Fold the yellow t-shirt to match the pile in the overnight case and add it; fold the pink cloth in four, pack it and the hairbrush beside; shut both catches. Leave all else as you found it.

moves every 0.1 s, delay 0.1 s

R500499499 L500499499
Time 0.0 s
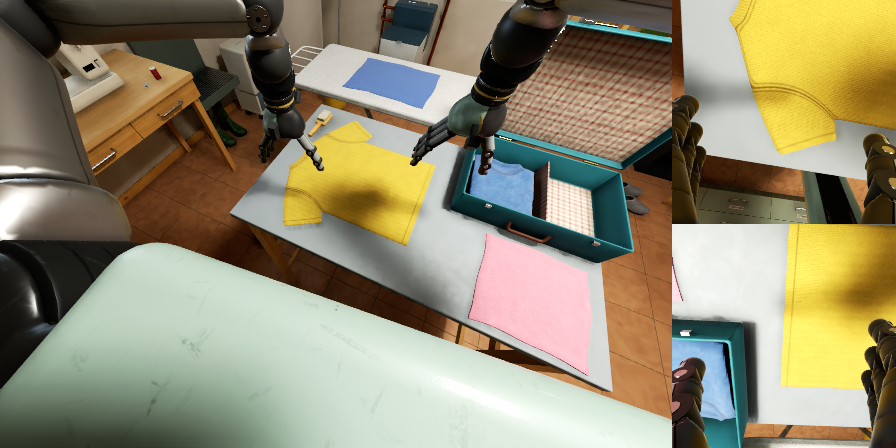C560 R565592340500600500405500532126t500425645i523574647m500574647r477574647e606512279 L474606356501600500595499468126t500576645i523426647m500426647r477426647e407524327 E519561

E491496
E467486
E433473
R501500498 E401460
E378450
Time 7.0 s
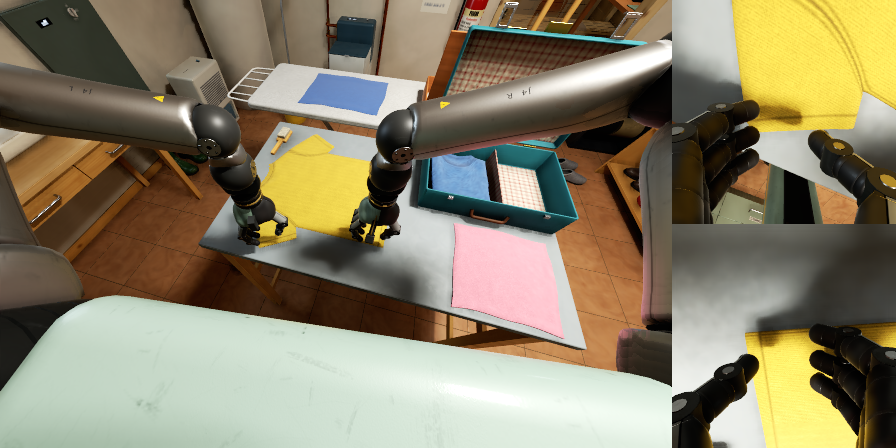C558 R526632322500600500404500527039t500471644i523528646m500528646r477528646e589526304 L455632323500600500599500516037t500528644i523473646m500473646r477473646e390530309 E508558

Lt500501500
hold
L501498498
R501499499 L501498497
hold
R501499498
hold
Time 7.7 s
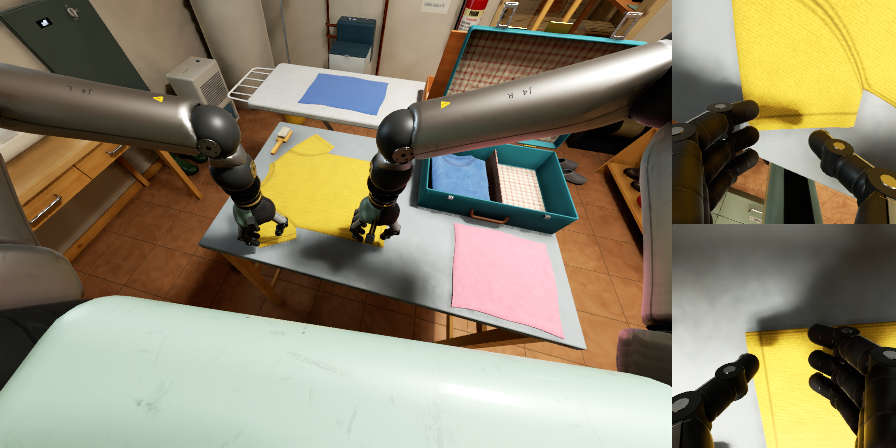C558 R526632322500600500404500527039t500470645i523528646m500528646r477528646e589526304 L455631322500600500599500516039t500529645i523472646m500472646r477472646e390529308 E508558

hold
R501500500 L501500500
R501502500 L501502500500499500500
R501504500 L501503500
R501504500 L501504500500499501500
R500503500500500501500 L501504500
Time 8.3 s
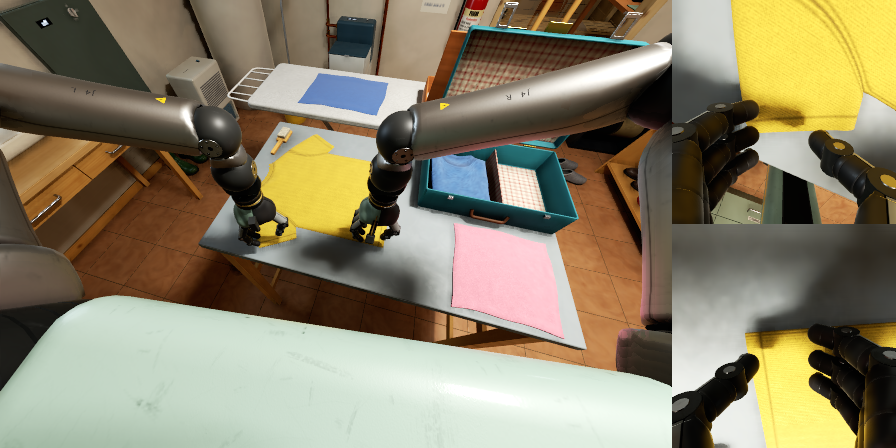C558 R526633322500600500404500527039t500470645i523528646m500528646r477528646e589526304 L455632323500600500599500517039t500529645i523472646m500472646r477472646e390530309 E508558

R501503500 L500503500500499500500
R501504500 L500503500
R500504500 L500503500500499500500
R500504500 L501504499
R501504499 L501504499500499500500
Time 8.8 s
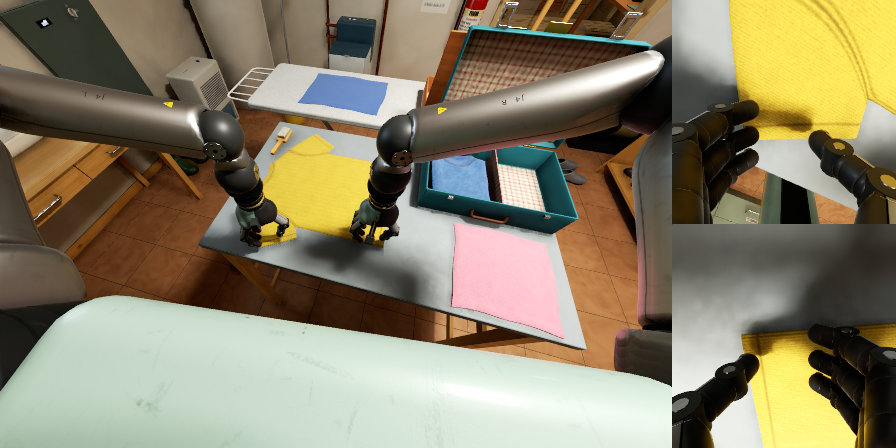C558 R526635323500600500404500527039t500470645i523528646m500528646r477528646e589528305 L455635324500600500598500518039t500529645i523472646m500472646r477472646e391531310 E508558

R501504499 L501503499
R501503499 L500503499
R501503499 L500503499
R501504499 L501504499
R500504499 L501504499
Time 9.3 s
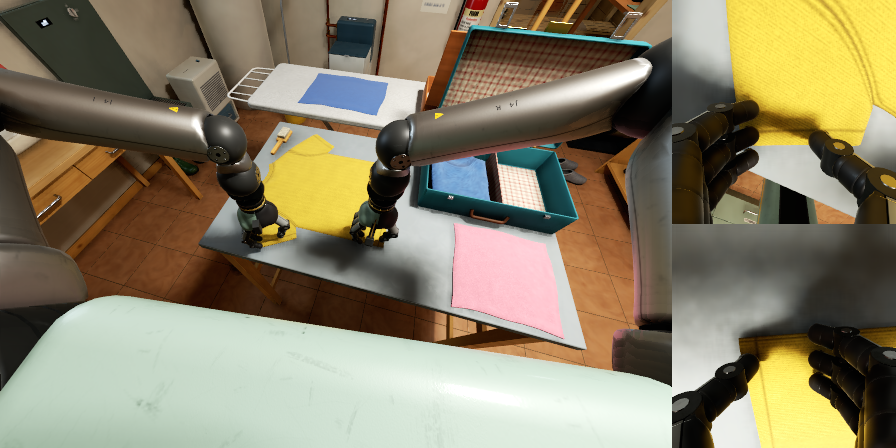C558 R526637323500600500404500527039t500470645i523528646m500528646r477528646e589530305 L455637324500600500598500519039t500529645i523472646m500472646r477472646e391533310 E508558

R500504499 L501503499
R501504499 L501503499
R501503499 L501504499
R501499499m500501500r500501500 L500498499
Lt500501501i500500501m500500501
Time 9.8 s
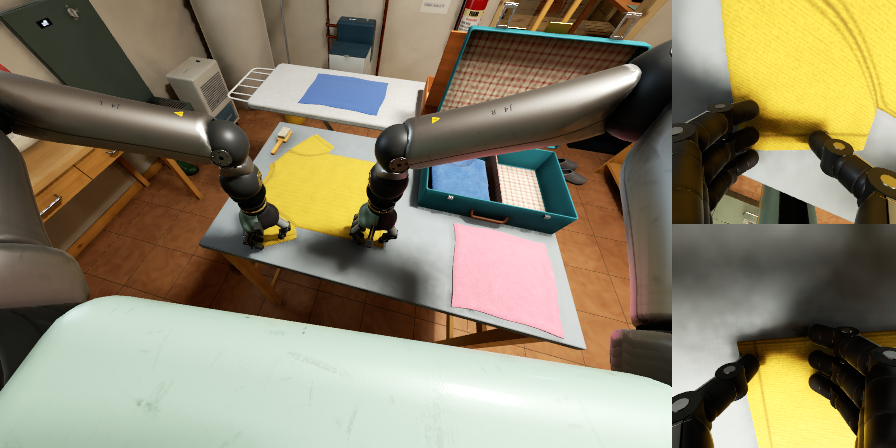C558 R526639323500600500404500527039t500471645i523528646m500527646r477527646e589531306 L456639324500600500598500519039t500529644i523472646m500472646r477472646e392534311 E508558

hold
L501499499
hold
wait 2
R500501499 L501501499
R500502499 L501502499
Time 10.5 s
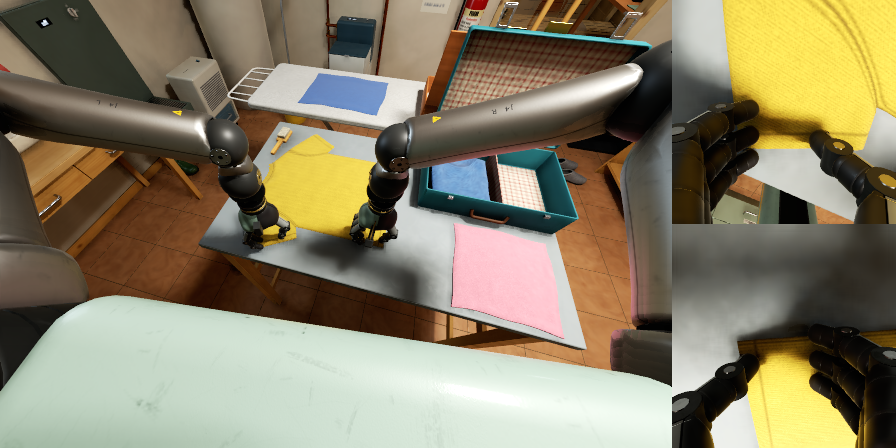C558 R526639323500600500404500527040t500471645i523528646m500528646r477528646e589531306 L455639324500600500598500519040t500530645i523472647m500472647r477472646e392534311 E508558

L501502499
hold
Rr500500501 Li500501499m500500499
R501502499m500500501
hold
Rt500502499i500498500m500498500r500498500 Lt500499500i500502500m500502500r500502500
R500502499t500505499 Lt500496499
R499502499t500511497i500495499m500495499r500494499 L500501499500499501500t500488497i500505499m500505499r500505499
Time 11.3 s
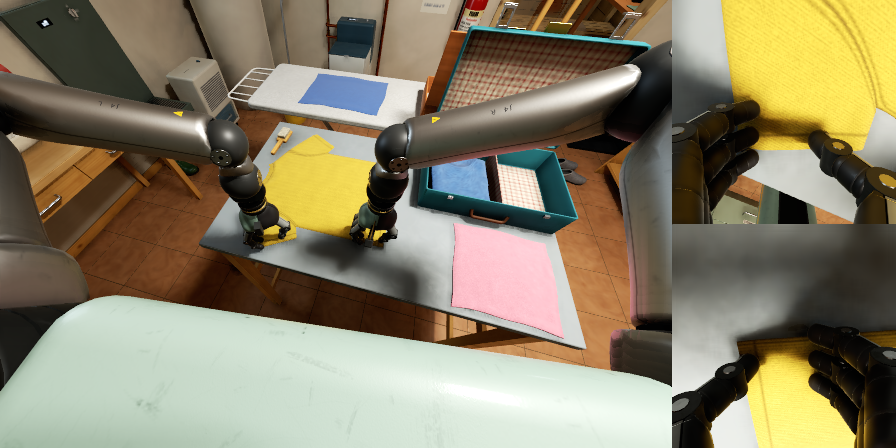C558 R526639323500600500404500527038t500471645i523527646m500527647r477527647e589531306 L456639324500600500598500519038t500529645i523473646m500472646r477473646e392534311 E508558

R498502500t500519494i500491498m500491498r500490498 Lt500479493i500510498m500510498r500510498
Rt500526490i500486496m500486496r500486496 L500501499t500471488i500515496m500515496r500515496
R499501499t500522491i500487497m500487497r500487497 L500501499i500514497m500514497r500513497
Rt500514495i500490498m500490498r500489498 L501501499t500486495i500511498m500510498r500510498
R499500499t500505500i500495500 Lt500497501i500505500m500505500r500505500
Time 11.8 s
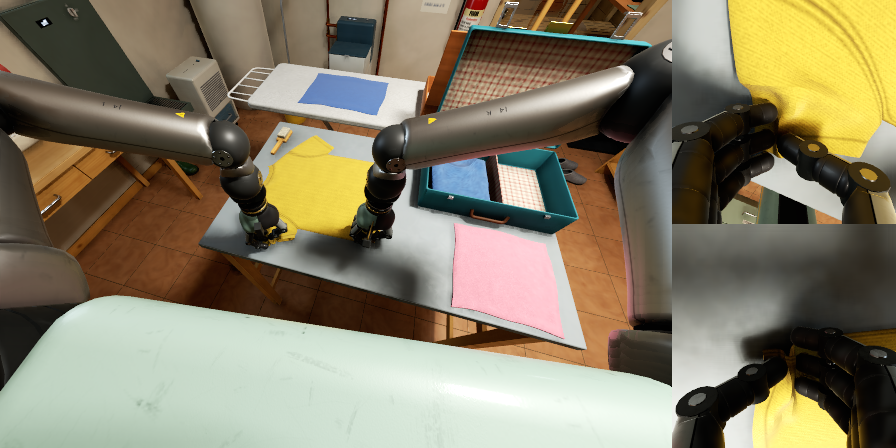C558 R525639323500600500404499527002t500496636i523513643m500515644r477513643e588532306 L455640324499600500598501520000t500502635i523488643m500487643r477487643e392534311 E508558

R499501499t500498503i500499501m500495500r500498501 L501500499t500504505i500501501m500502501r500501501
R498501499t500496504i500501502m500496500r500501501 Lt500507506i500498502m500500501r500499502
R498502500t500495504i500502502m500497501r500502502 L501501499t500508506i500498502m500500502r500498502
R498502500t500495504m500499501 L500502499t500508505i500498502m500499502r500498502
Rt500500501i500499500m500498500r500500501 L500502499t500503502i500499501m500500501r500499501
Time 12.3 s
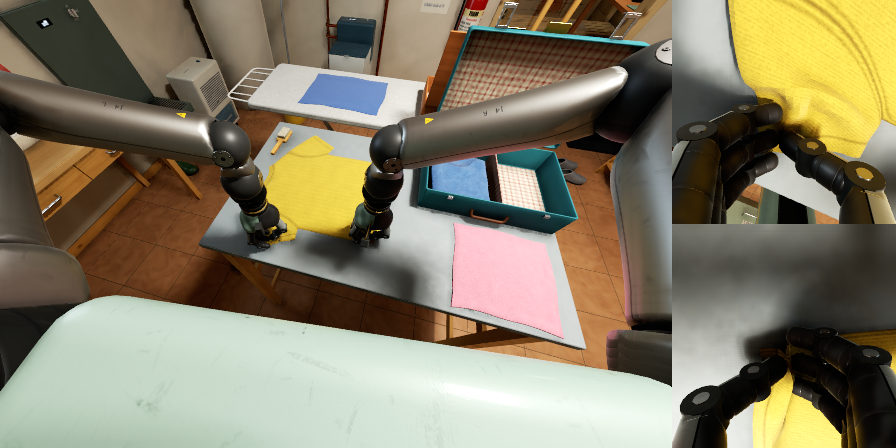C558 R524640324499600500404499527002t500493640i523512645m500512644r477510644e587532307 L455640324499600500598501520000t500506641i523490644m500489644r477489644e392534312 E508558

R498502500t500502500i500498500m500498500r500499501 Lt500502501i500499501m500499501
Rt500507498i500495499m500496500r500497500 Lt500498500i500501501m500500501r500501501
R498502500t500509496i500495498m500494499r500496499 L500502499t500494498i500503500m500503500r500503500
R498502500t500515493i500492497m500491498r500493498 Lt500489495i500506499m500506499r500506499
R498503500t500516491i500493497m500489496r500493497 Lt500486492i500508497m500508497r500508497
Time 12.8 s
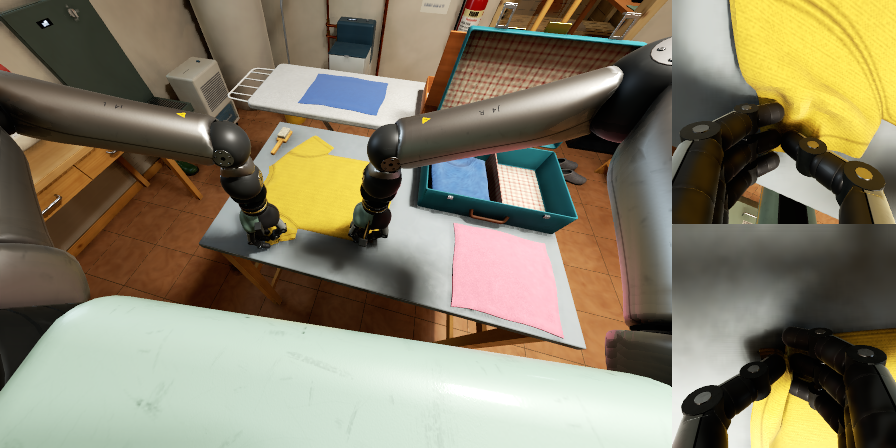C558 R523640324500600500404499527001t500493641i523507644m500512645r477507644e586532307 L455640324499600500598501520000t500506641i523491644m500491644r477491645e392534312 E508558

R498502499t500520488i500492497m500487495r500492496 L501501499t500482489i500510496m500511496r500510496
R498502499t500521488i500494498m500485495r500493497 Lt500482489i500509496m500513495r500509496
Li500506498
L500502498t500484490i500504499m500515495
R500502499t500520488i500498500m500483494r500495498 Lr500502500
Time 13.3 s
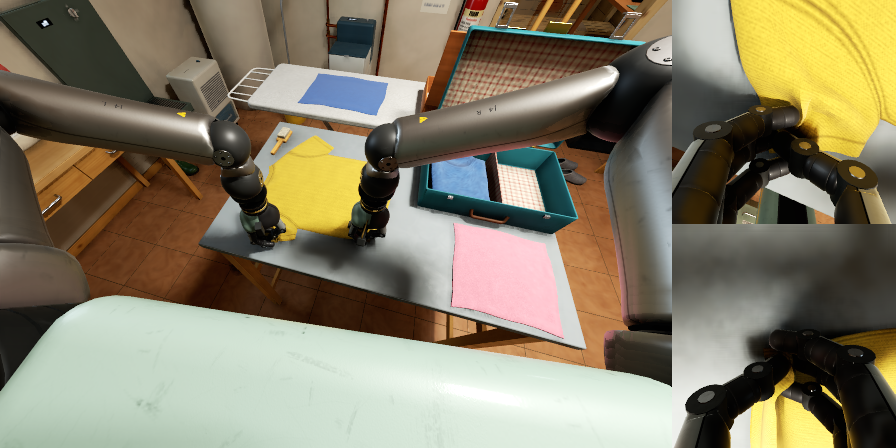C558 R522639325499600500404499527000t500495641i523498640m500514645r477501642e585532307 L456640324499600500598501520000t500500639i523502640m500489645r477502640e392534312 E508558

Rm500482494 Lt500484490
L499502499m500516494
Rr500495498 Li500501500m500517494r500501500
Rt500520487m500481494 Lt500484490i500502500
Lr500501500
Ri500499499 Lm500518494r500501500
Lt500484489
Li500501499r500501499
Lm500519493
Lt500483489
Li500501500r500501500
hold
hold
Lm500520493
hold
hold
Li500501500
hold
hold
Li500501499r500501500
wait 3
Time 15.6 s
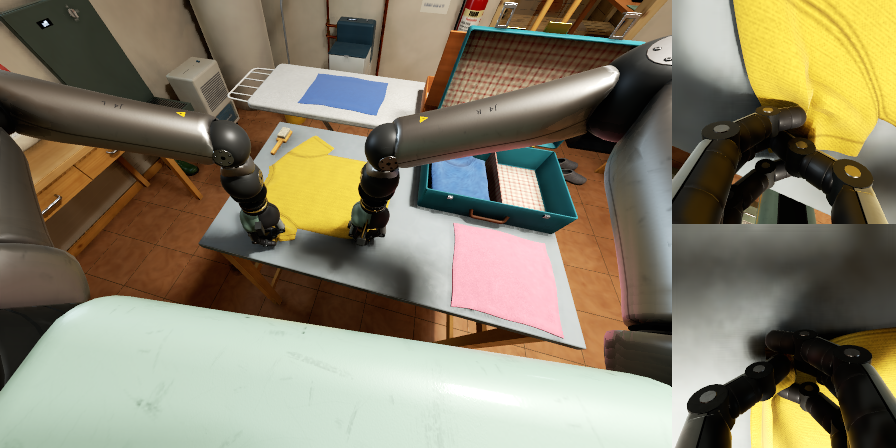C558 R522639325499600500404499527000t500496641i523496640m500514646r477499642e585532308 L456639324499600500598501520000t500498640i523507640m500488646r477507640e392534312 E508558

hold
R500501499 L499501499500501500500
R500500500 L499498500
R500499501 L500494502500502499500m500521492
R501497501t500519488 L501490504500503499500t500484489i500501500
R501495501500501499500m500479492 L502488504500503500500
R501496500m500478492r500497499 L502491502t500485490m500523491r500501500
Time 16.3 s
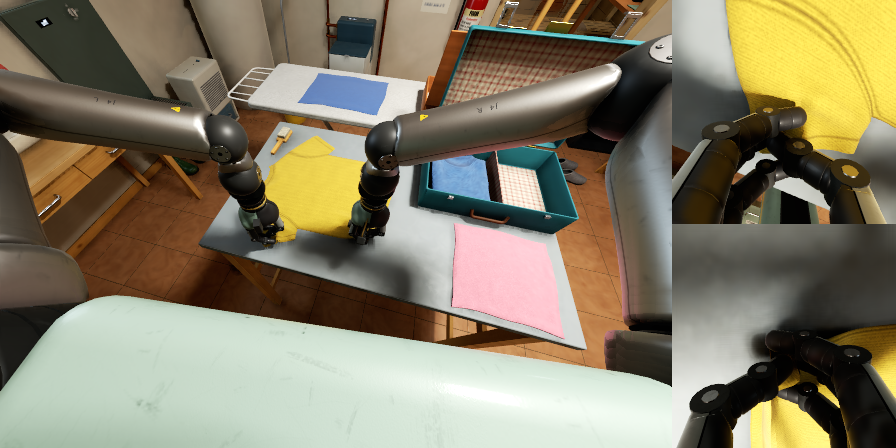C558 R522638325499600500404499527000t500499640i523496640m500516647r477498641e585532307 L456637325500600500599500517000t500495639i523507640m500487648r477507640e392533310 E508558

R501498499500500500500i500499500m500477491 Li500501500
R501499499t500516489m500476491r500497499
Rr500497499 Li500501500m500524490r500501500
Ri500499500 Lt500485490i500501500m500525490r500501500
Rt500515490i500499500m500475490r500497499 Lt500487490m500524490
Lt500491495i500498502m500521492r500498502
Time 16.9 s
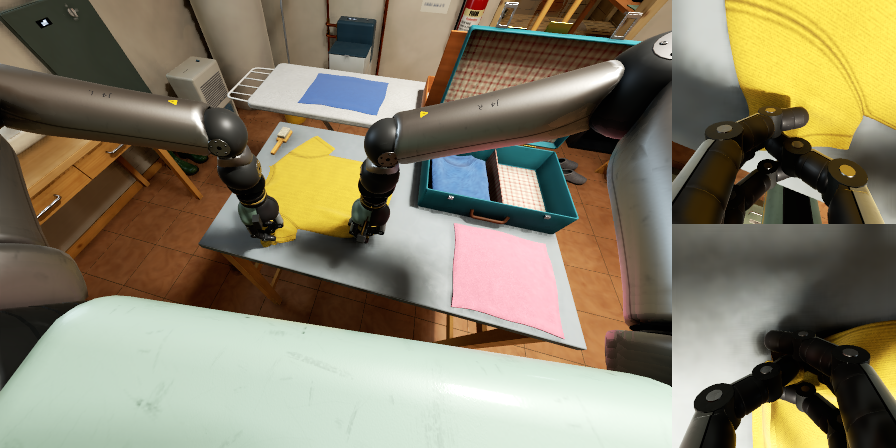C558 R522637325500600500404500528000t500503638i523495640m500518649r477496641e585531307 L456635326500600500599500515000t500494639i523509640m500486649r477508640e392532310 E508558

Ri500499500m500474490 Lt500499500i500494504m500517495r500494504
Lt500503502i500492505m500515496r500492505
Rt500514491i500499500r500497499 Lt500510504i500489505m500510497r500489505
Lt500508504
Rt500514491i500499500m500473489 Lm500508497r500495502
Ri500499500r500497498 Lt500493497i500503499m500512495r500503499
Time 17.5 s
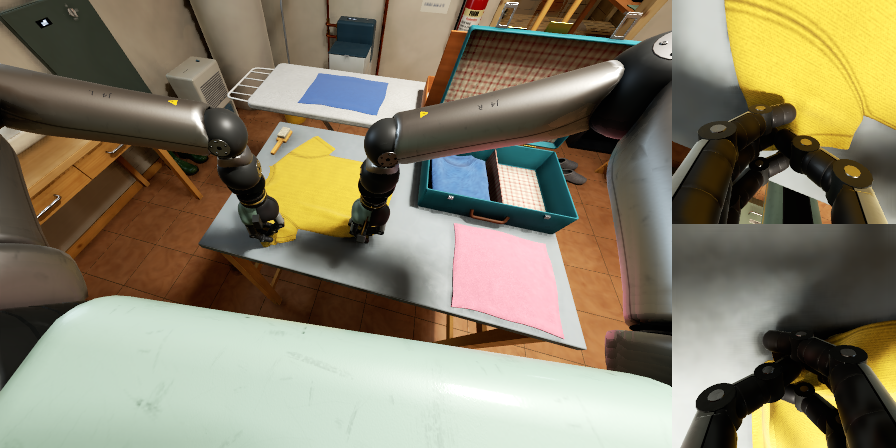C558 R522638325500600500404500528000t500504638i523494640m500518649r477495641e585531307 L456635326500600500599500515000t500502643i523498645m500489649r477498646e392532310 E508558

Lt500487493i500507497m500514494r500507497
Ri500499500m500472489 Lt500489494i500506498m500512495r500506498
Rr500497499 Lt500494497i500501500m500511496r500501500
hold
Rt500515490i500499500 Lt500497499i500497501m500510496r500497501
Rr500497498 Lt500499500i500497501m500509497r500497501
Rm500471488
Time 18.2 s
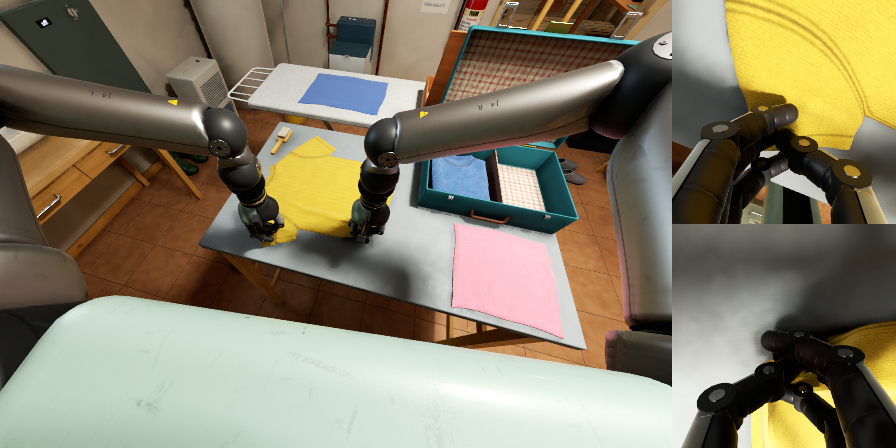C558 R522638325500600500404500528000t500505638i523492640m500518650r477494641e585531307 L456635326500600500599500515000t500502644i523501645m500490649r477500645e392532310 E508558

Lt500498499
Rr500497499 Lt500499499
Ri500499500 Lm500508497
Lt500497498m500509496
Lt500492496i500502499m500511495r500502499
Rt500515490r500497498 Lt500490495i500503499m500512495r500503499
Lt500489494i500504498m500512494r500504498
Lt500491495i500502499m500512495
Lt500493497m500511495r500501500
Rm500469488 Lt500491495i500501499m500513494r500501499
Rr500496499 Li500501500
Rm500469487r500496498 Lt500492496i500500501m500513495r500500499
Ri500499500 Lt500489494i500502500m500515494r500501500
Rt500515490 Lt500490494i500501499
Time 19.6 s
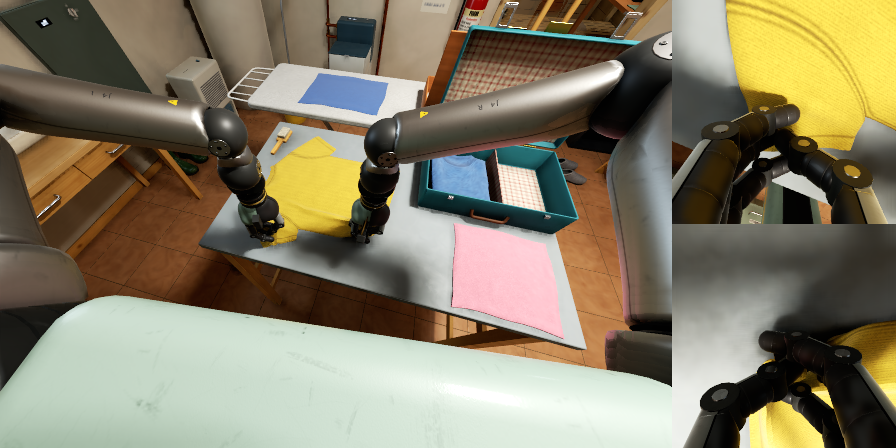C558 R522638325500600500404500528000t500506638i523491640m500519651r477493641e585531307 L456635326500600500599500515000t500501643i523503644m500490649r477503643e392532310 E508558

Rm500469487 Lt500492496i500500499m500513495r500500501
Ri500499499 Lt500496497i500498500m500512495r500498501
Rt500515489r500496498 Lt500494497i500498501m500513495r500499501
Lt500492496i500500501m500514495r500499500
Lt500489494i500502500m500515494r500502499
Lt500492496i500501500m500513495r500501500
Rm500468486 Lt500496498i500498500m500512495r500498501
Lt500498499i500497501m500511496r500497501
Rt500515489 Lt500498499i500496501m500510496r500497501
Ri500499500 Lt500493497i500500499m500513495r500500499
Rr500496498 Lt500491495i500502499m500514494r500502499
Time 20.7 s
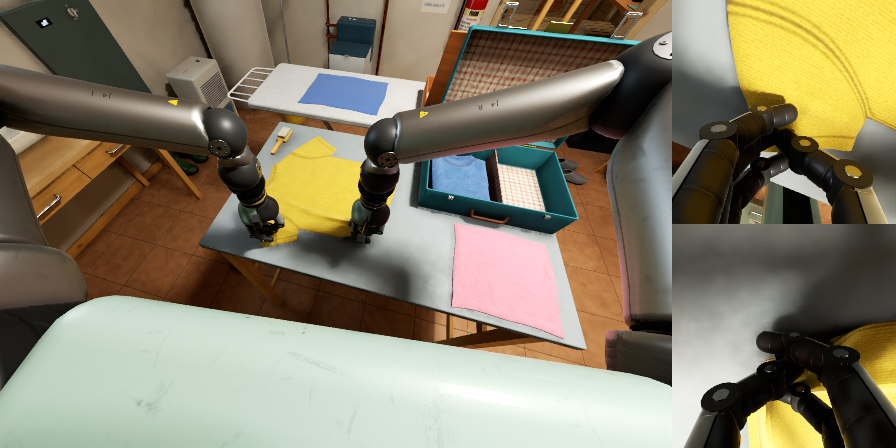C558 R522638325500600500404500528000t500506639i523489639m500519651r477492641e585531307 L456635326500600500599500515000t500502643i523501644m500490649r477501644e392532310 E508558

Lt500489494i500504499r500503499
Rt500516489m500467486 Li500503499m500515494r500503499
Lt500491495i500501500m500514494r500501500
Lt500496498i500498501m500512495r500498501
Rr500496498 Li500497501m500511495r500497501
Rr500495498
Rt500516488i500499500m500466486 Lt500494497i500499500m500512495r500499500
Rt500517488 Lt500490495i500502499m500515494r500503499
Rr500495497 Lt500489494i500503499
Ri500499500m500465486 Lt500490494
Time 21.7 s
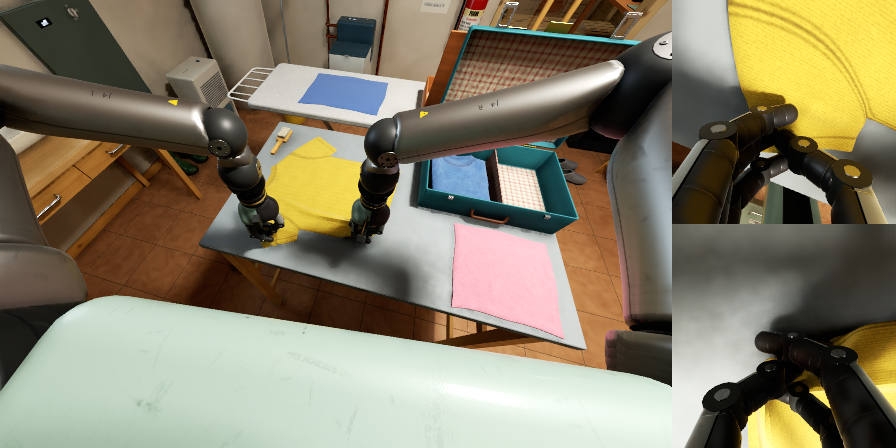C558 R522638325500600500404500528000t500507639i523488639m500519651r477491641e585531307 L456635326500600500599500515000t500501643i523501644m500490649r477501644e392532310 E508558

Rr500495497 Lt500496498i500499501m500512495r500498501
Ri500499500 Lt500498499i500497501m500511495r500496501
Rt500518487 Lr500497501
Rr500495497 Lt500495497i500499500m500512495r500499500
Ri500499500m500464485 Lt500489494i500503499m500515494r500503499
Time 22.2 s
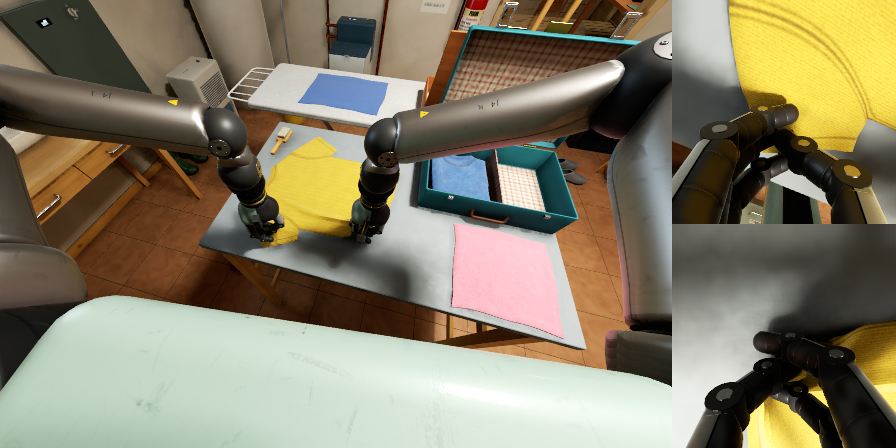C558 R522637325500600500404500528000t500506641i523487639m500520652r477491641e585531307 L456635326500600500599500515000t500501643i523501644m500490649r477501644e392532310 E508558

Rt500519486 Lt500488493i500504498m500516493r500504498
hold
Lt500493496i500499500m500514494r500501500
Lt500492496i500499500m500515494
hold
hold
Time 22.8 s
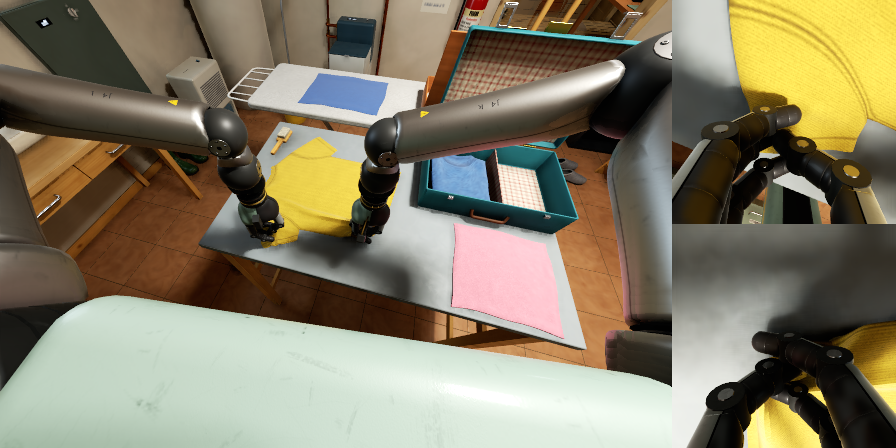C558 R522637325500600500404500528000t500506641i523486639m500520652r477491641e585531307 L456635326500600500599500515000t500500642i523503643m500489649r477504643e392532311 E508558

Rr500495497 Lt500494497i500499501m500514495r500499500
Lt500495497r500498500
Lm500513495
Lt500495498i500499501
Lt500492496i500501500m500514494r500501500
hold
Lt500495498i500499500m500512495r500499501
Lt500499500i500497501m500510496r500497502
L501498499t500501500i500496502r500496502
Lm500509496
L502498499t500503500i500496501m500507497r500496501
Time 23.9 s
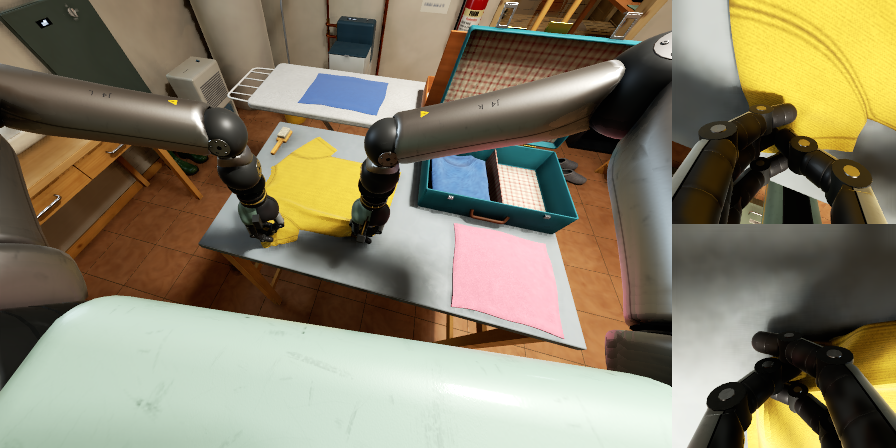C558 R522637325500600500404500528000t500506641i523486639m500520652r477490641e585531307 L456635326500600500599500515000t500502643i523500645m500490649r477500645e392532310 E508558

L502497498500499500500t500503501i500496501m500506497r500496501
L502497498t500508502i500492501m500501498r500492501
L502498498500499500500t500504502i500496501m500503498r500496501
L502498498t500507501i500494500m500499498r500494500
L503498498500499500500t500503500i500498500m500501499r500498500
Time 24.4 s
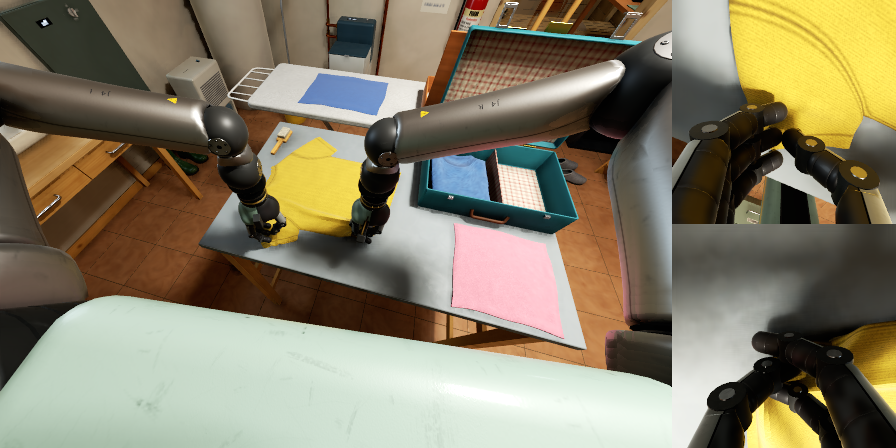C558 R522637325500600500404500528000t500506641i523486639m500520652r477490641e585531307 L457634325500600500599500517000t500508645i523493647m500491647r477493647e392531311 E508558

Lt500505500i500495500m500497500r500495500
L502499499500499500500t500502500i500499500m500499500r500499500
L503499499t500505500i500496500m500495500r500496500
L503499498500499500500t500502500i500499500m500498500r500499500
L502499498t500505500i500495500m500495500r500495500
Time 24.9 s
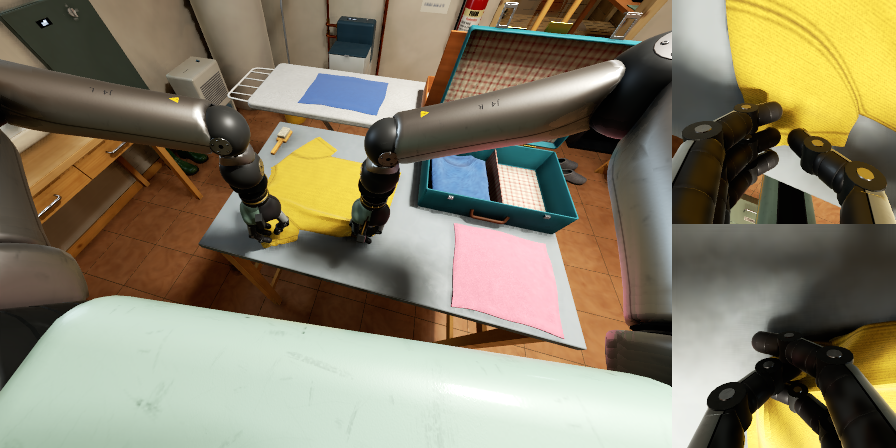C558 R522637325500600500404500528000t500507641i523486639m500520652r477490641e585531307 L458634325500600500598500518006t500513645i523489646m500489646r477489646e393531311 E508558

L502499498501498500500t500502500i500498500m500498500r500498500
L503500499t500505500i500495500m500495500r500495500
L503501499t500502500i500498500m500499500r500498500
L503501498500499501500t500505500i500495500m500496500r500495500
Rm500464484 L503501498t500502500i500498500m500498500r500498500
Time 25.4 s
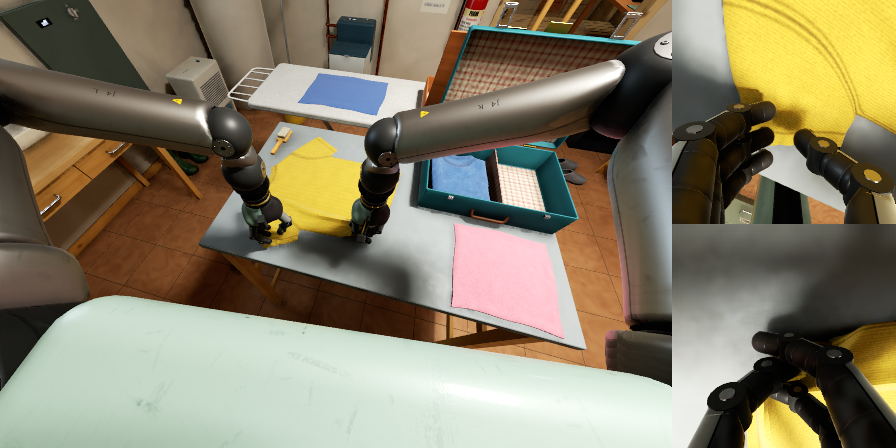C558 R522637325500600500404500528000t500506641i523486639m500520652r477490641e585531307 L459634325500600500598500520015t500517645i523484646m500484647r477484647e394531312 E508558

L503502498500499500500t500505500i500495500m500495500r500495500
L503502499t500502500i500499500m500498500r500499500
L502502499500499500500t500504500i500496500m500495500r500496500
L502502498t500502500i500499500m500498500r500499500
L502501498t500505500i500495500m500495500r500495500
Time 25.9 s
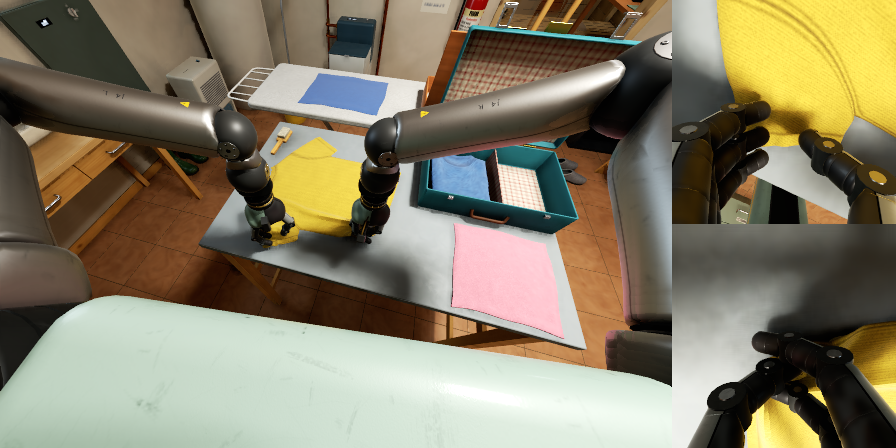C558 R522637325500600500404500528000t500507641i523486639m500520652r477490641e585531307 L460636325500600500597500522024t500522645i523480647m500480647r477480647e395532313 E508558

L501501499t500507500i500493500m500493500r500493500
L501500499t500510500i500490500m500490500r500490500
Lt500512500i500489500m500489500r500488500
Lt500510500i500491500m500491500
Li500494500r500494500
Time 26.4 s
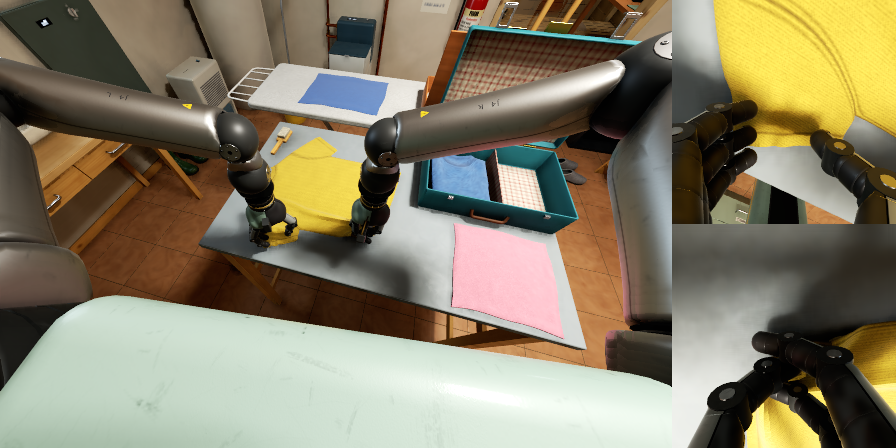C558 R522637325500600500404500528000t500506641i523486639m500520652r477490641e585531307 L460636324500600500597500522046t500532645i523469647m500469647r477469647e396533313 E508558

hold
hold
L500501499
L500503500
L501503500
L501503499
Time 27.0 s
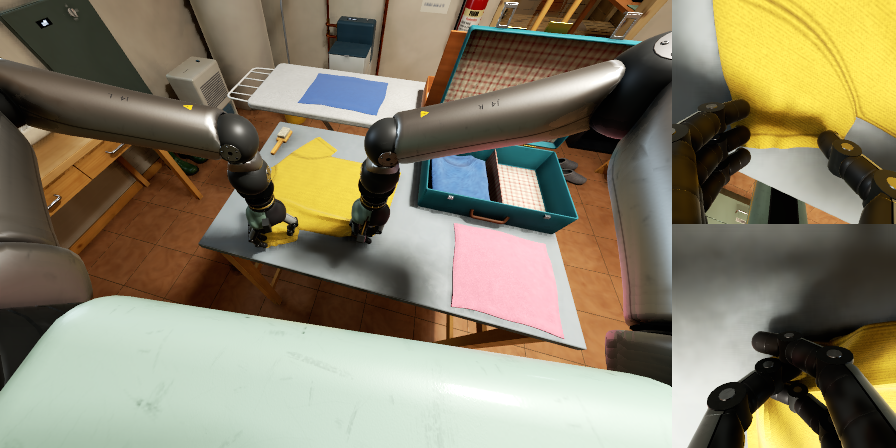C558 R522637325500600500404500528000t500506641i523486639m500520652r477490641e585531307 L460637325500600500597500522054t500537645i523465647m500465647r477465647e396533314 E508558

L500503498
L500502499
L501501499
hold
Rr500495497
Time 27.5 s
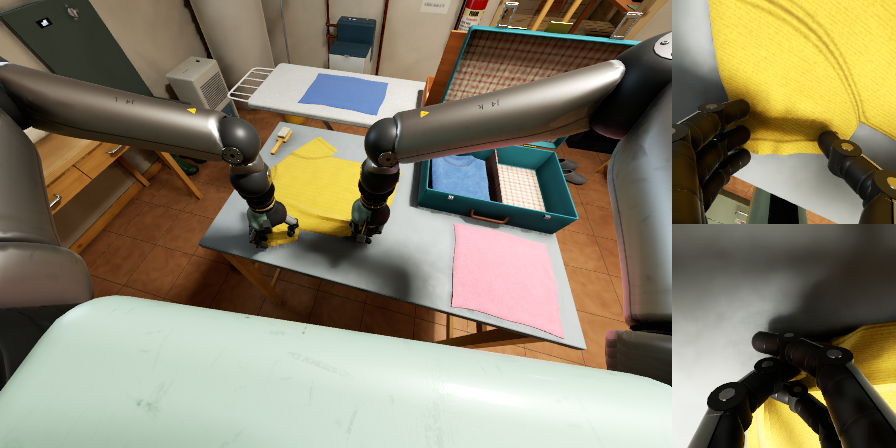C558 R522637325500600500404500528000t500506641i523486639m500520652r477490641e585531307 L460639325500600500597500522054t500537645i523465647m500465647r477465647e396534314 E508558

hold
hold
L500500499
L500501499
L501502499
L501502499
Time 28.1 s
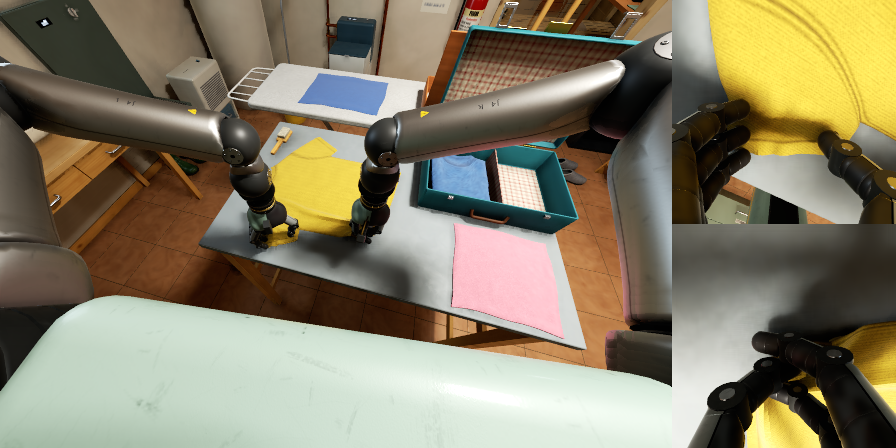C558 R522637325500600500404500528000t500506641i523486639m500520652r477490641e585531307 L460639325500600500597500522054t500537645i523465647m500465647r477465647e396534314 E508558

hold
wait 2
Lt500499500
Lt500496500i500502500m500502500r500502500
Lt500492499i500504500m500504500r500504500
Lt500490498i500506499m500506499r500506499
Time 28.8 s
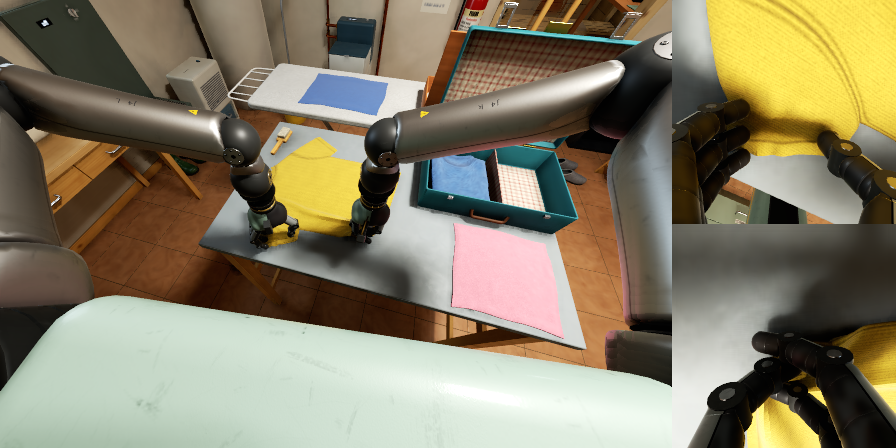C558 R522637325500600500404500528000t500506641i523486639m500520652r477490641e585531307 L460639325500600500597500522053t500536645i523465647m500465647r477465647e396534314 E508558

Lt500489498i500506499m500506499r500506499
Lt500491498i500506499m500506499r500506499
Lt500495500i500504500
Lt500498500m500503500r500503500
Lt500500501r500502501
Lt500501501
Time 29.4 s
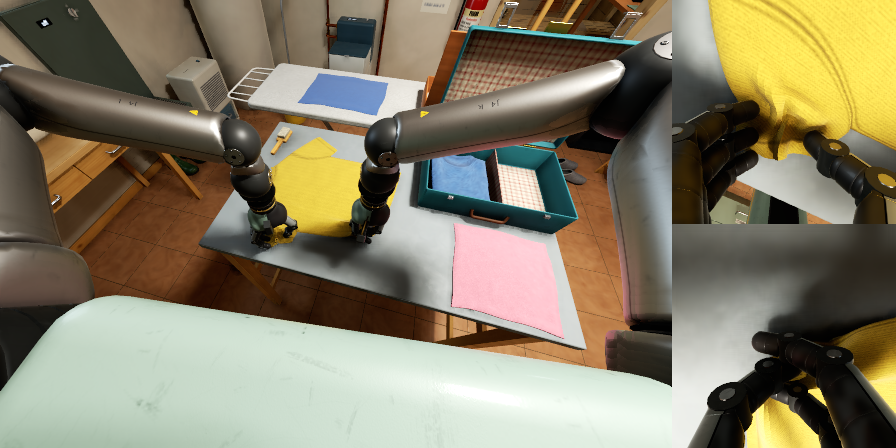C558 R522637325500600500404500528000t500507641i523486639m500520652r477490641e585531307 L460639325499600500597500522034t500525643i523473646m500473646r477472646e396534314 E508558

L501501499m500501501
Lt500502501m500500501
Lt500503501i500500501
hold
Lt500502501i500501501m500501501
Lt500499500m500501500
Lt500495499i500503500m500503500r500503500
Lt500491498i500505499m500505499r500505499
L500501499t500491498m500505499
Lt500491498i500505499m500505499r500505499
L501501499i500504499m500504499r500504499
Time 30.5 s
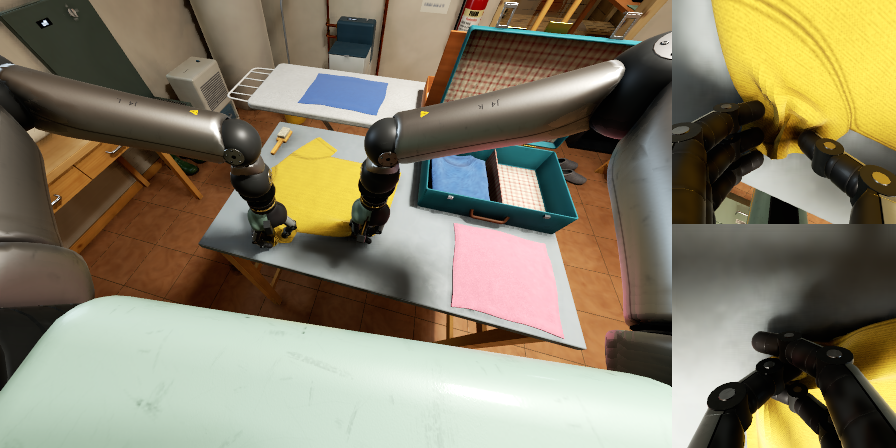C558 R522637325500600500404500528000t500507641i523486639m500520652r477490641e585531307 L460639325499600500597501522024t500519643i523477646m500477646r477477645e396534314 E508558

Lt500495499i500504500m500504500r500504500
hold
L501501499t500500501m500501501r500501501
Lt500502502
Lt500503502i500500501
hold
Lt500503501
Lt500504502m500500501r500500501
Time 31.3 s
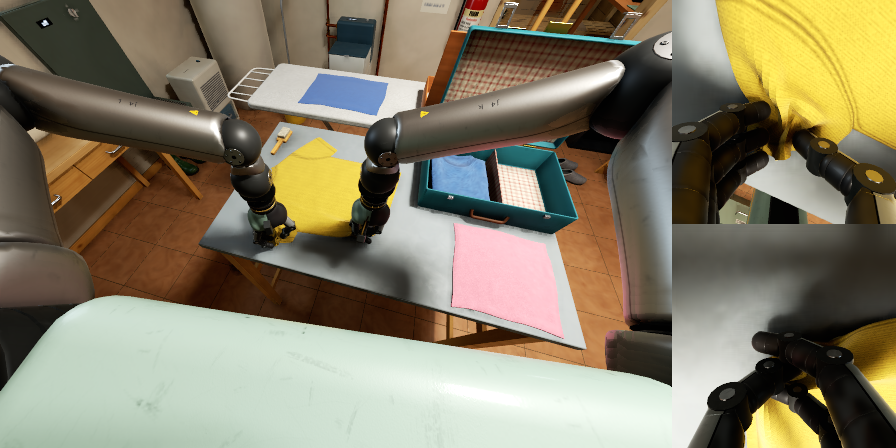C558 R522637325500600500404500528000t500507641i523486639m500520652r477490641e585531307 L460639325499600500597501522018t500516644i523480646m500481646r477481646e396534314 E508558

Lt500505502i500501501
Lt500502502
L501501499t500501500i500499500r500499500
Lt500496499i500502499m500502499r500501500
Lt500492498i500504499m500504499r500504500
Lt500491497i500505499m500505499r500505499
Lt500492497i500505499
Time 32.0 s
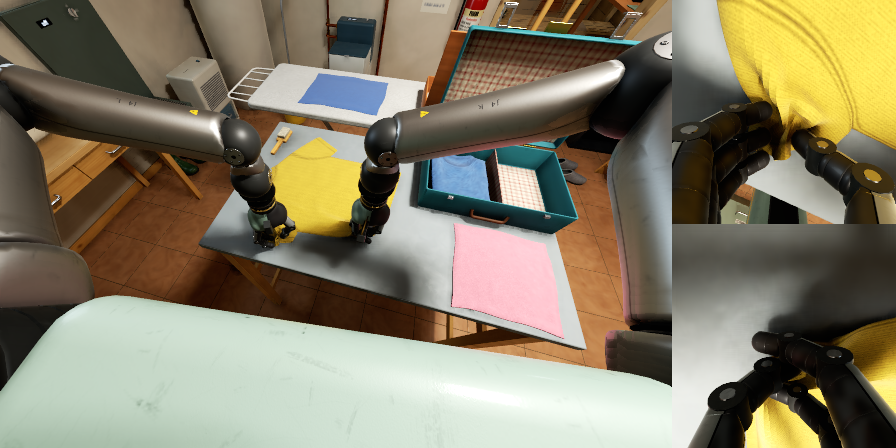C558 R522637325500600500404500528000t500506641i523486639m500520652r477490641e585531307 L460639325500600500597500522013t500514644i523483646m500483646r477482646e396534314 E508558

Lt500494498i500504499m500504499r500504499
Li500504499m500504499
L501501499t500497500r500503500
Lt500497499
L500501500i500502500m500503500r500502500
Lt500498499
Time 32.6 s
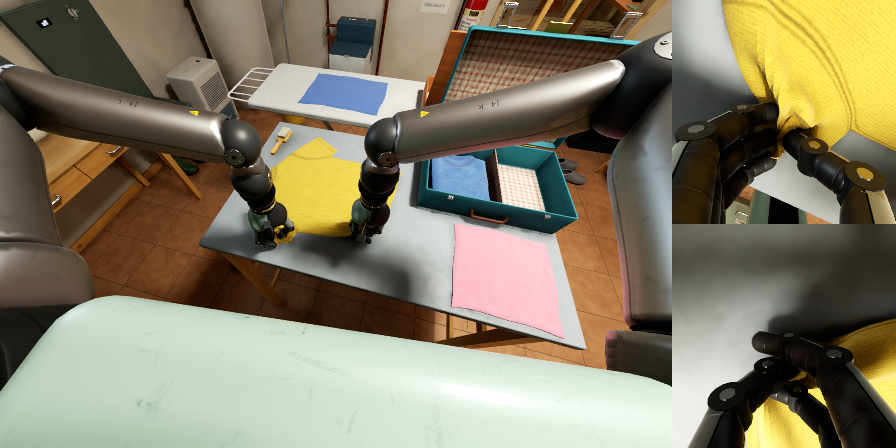C558 R522637325500600500404500528000t500506641i523486639m500520652r477490641e585531307 L460639325500600500597500522003t500508642i523488645m500487645r477488645e396535314 E508558

L501501499t500499500m500502500
Lt500500501i500499501r500499501
Lt500499500i500500501
Lt500496499i500502500m500503500r500501500
Lr500502500
Lt500495498m500504499
Li500502499
Lr500502499
Lr500502500
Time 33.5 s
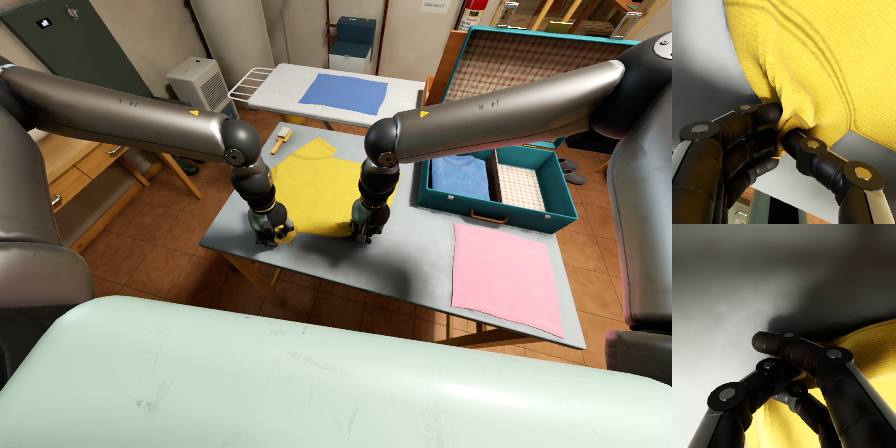C558 R522637325500600500404500528000t500507641i523486639m500520652r477490641e585531307 L460639325500600500597500522002t500507642i523490645m500487645r477490645e396535314 E508558

hold
Li500501500r500501500
Lm500505499
hold
Lt500495498
hold
hold
hold
L500501499i500502500
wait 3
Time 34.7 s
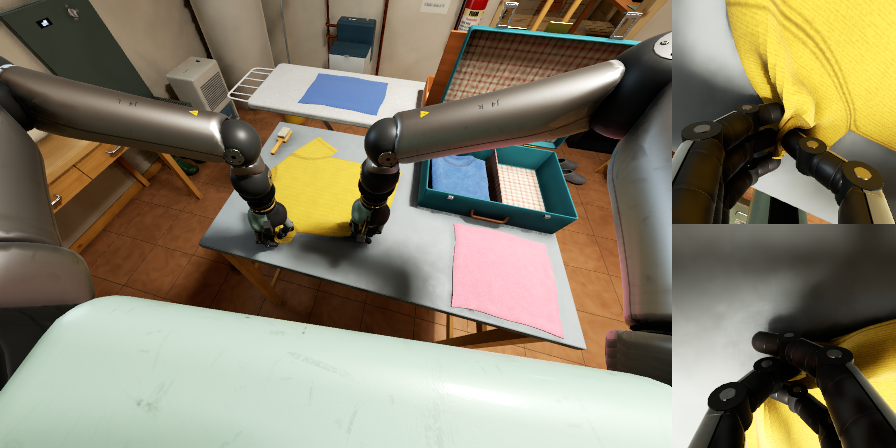C558 R522637325500600500404500528000t500506641i523486639m500520652r477490641e585531307 L460639325500600500597500522002t500507642i523491645m500487646r477491645e396535314 E508558

R501499499t500517487i500501500m500465485r500496498 L501498500t500494498m500506499r500501500
R501498499t500514491i500503502m500467487r500498500 L501495501t500493497i500502499
R501495500t500511493i500504503m500469488r500499500 L502491503500502500500r500502499
R501493501t500509494i500505503m500470489r500501500 L502487504500503500500t500493497i500503499m500507498
R502492501t500508495i500504502m500471489r500501500 L502484504500503500500
R502492501t500507495m500472489 L503482506500503499500r500501500
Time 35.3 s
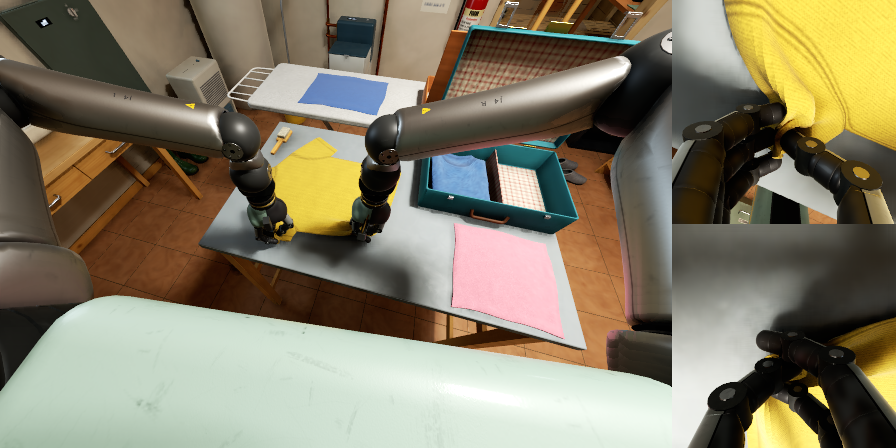C558 R522636326500600500404500528000t500506641i523490641m500520653r477491643e585530306 L461636326500600500598500520001t500506642i523492645m500487647r477492644e396533314 E508558

R502491502t500506496i500502501m500473490 L504482507500503500500t500493497
R502491503r500501500 L503482507500503500500m500508497r500501500
R503492503t500505497 L504483508500504500500
R502492502i500501501 L504484508500504500500r500501500
R502492502m500474490 L504483509500504500500
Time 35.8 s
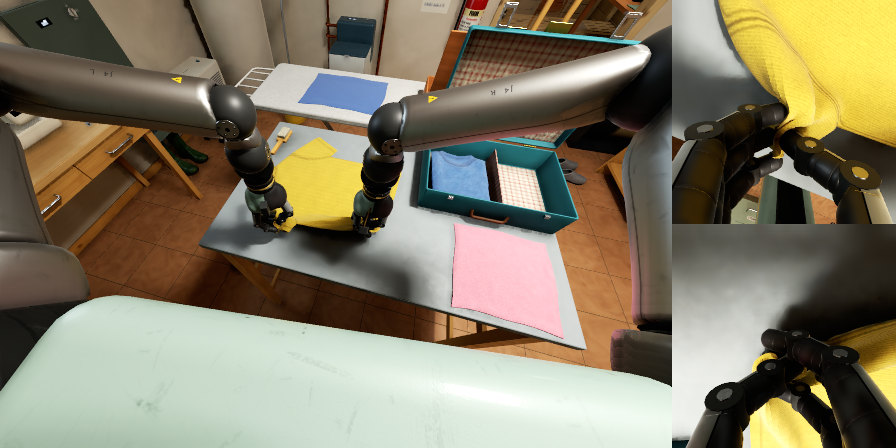C558 R523632327500600500404500528000t500506641i523493643m500519653r477494643e586527306 L462627330500600500599500514001t500505642i523493644m500487647r477493644e396528313 E508558

R503492503 L504484509500504500500e507488500
R503492504t500504498i500501500 L505484510500504500500m500509497r500501500e509483500
R503492504 L505484510500504500500e511482500
R503493503 L505485511500504500500e509485500
R503494503 L505487512500504500500t500493497
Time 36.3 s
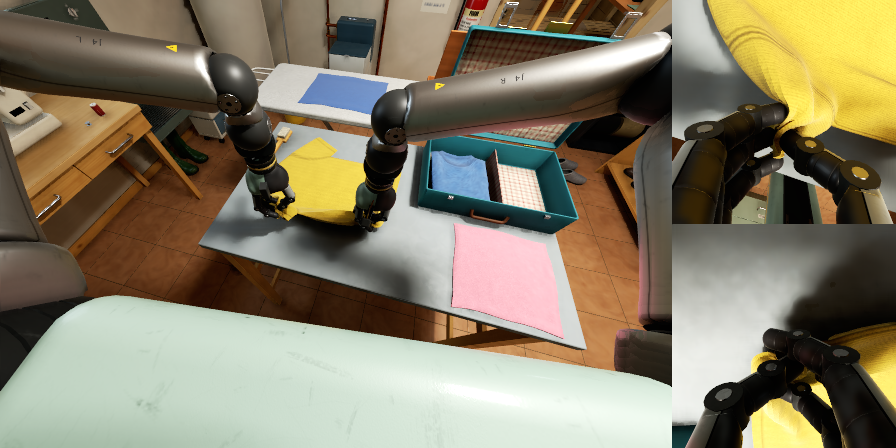C558 R524628330500600500404500528000t500506640i523494643m500519653r477494643e587525305 L464618336501600500600499506001t500505642i523493644m500487647r477494644e399520312 E508558

R503494504 L505487513500505500500i500502500
R503494505 L505488513501505500500
R503494505 L505489514501505500500
R503495505 L506491514500505501500i500502499r500501500
R503496506 L507492516500505501500t500492497
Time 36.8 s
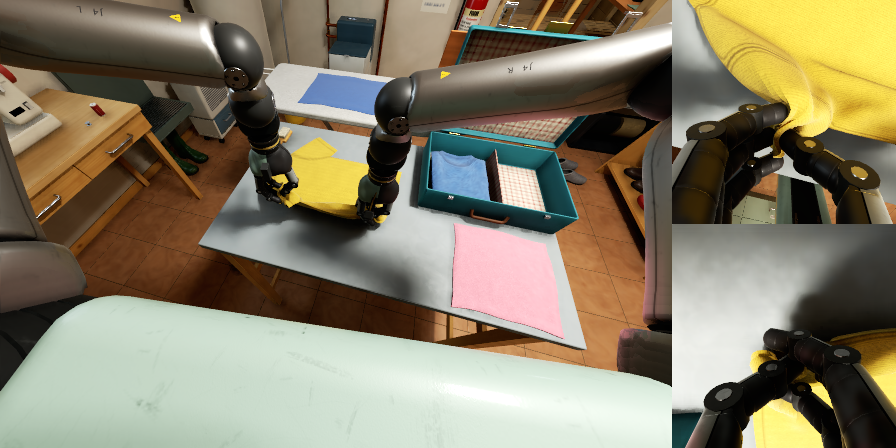C558 R526625332500600500404500528000t500506640i523494643m500519653r477494643e588524304 L467612343501600500600499497001t500505643i523494645m500486647r477494644e403516312 E508558

R504497506 L506494517500505500500
R504498506 L506497516500505500500m500510497
R503499505 L506499516501505500500r500502500
R503500504 L506500514501505500500t500492496i500502499
R503501504 L505501512500504500500
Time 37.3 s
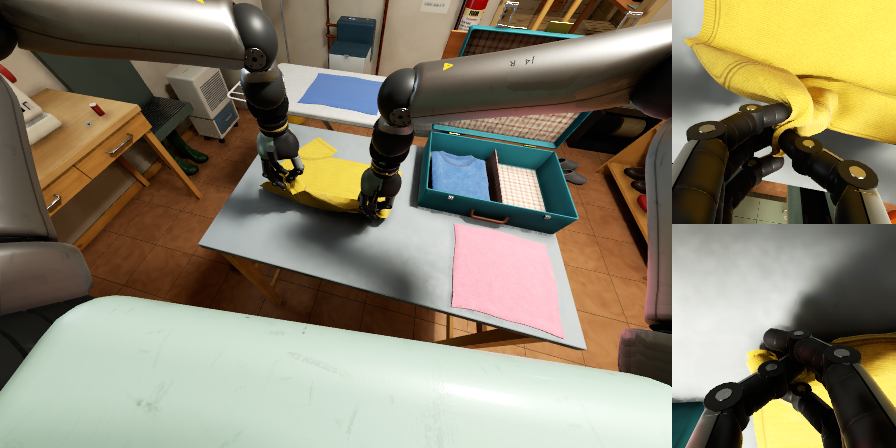C558 R527623336500600500404500527000t500506640i523494643m500519653r477494643e588523304 L470610353500600500599500488001t500504643i523494645m500486647r477494645e410515315 E508558

R502500503 L504501509500503500500m500511496
R502500501 L503501506r500501499
L502500502501501500500
hold
R500499499 L500499499
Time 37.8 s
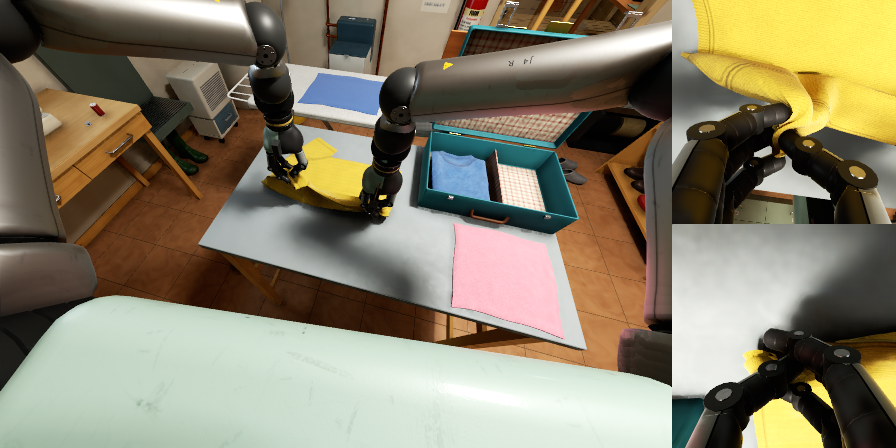C558 R528624338500600500404500528000t500506640i523494643m500519653r477494643e588524304 L472611358500600500599500483001t500504643i523494644m500486647r477496644e414516317 E508558

hold
hold
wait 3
R501500500 L501500501500501500500
R501500501 L502501504500502500500
R502501502 L504503507499503500500
